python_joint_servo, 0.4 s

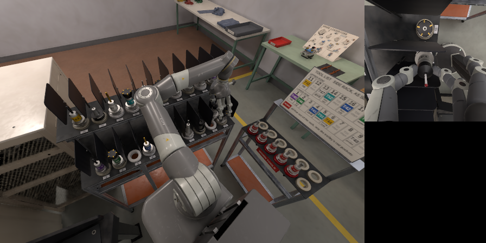R joints 6 86 -101 102 -54 -124 -52, 349 -458 1197, 0 0 -100, -97 25 0, 29, tips 0 -27 175, 30 95 176, 0 25 178, -30 94 176. Torso joints 983. Base. Head -40 52. Camera -2 107 1846, 47 -40 -79, -64 -77 0
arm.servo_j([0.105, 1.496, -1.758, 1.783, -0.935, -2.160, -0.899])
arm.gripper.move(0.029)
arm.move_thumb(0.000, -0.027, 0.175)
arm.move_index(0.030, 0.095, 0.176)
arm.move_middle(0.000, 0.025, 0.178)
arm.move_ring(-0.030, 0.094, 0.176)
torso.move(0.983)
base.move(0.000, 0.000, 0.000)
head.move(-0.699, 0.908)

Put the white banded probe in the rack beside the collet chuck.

arm.servo_j([0.097, 1.578, -1.685, 1.799, -0.883, -2.076, -0.940])
arm.gripper.move(0.014)
arm.move_thumb(0.000, -0.002, 0.165)
arm.move_middle(0.000, -0.015, 0.159)
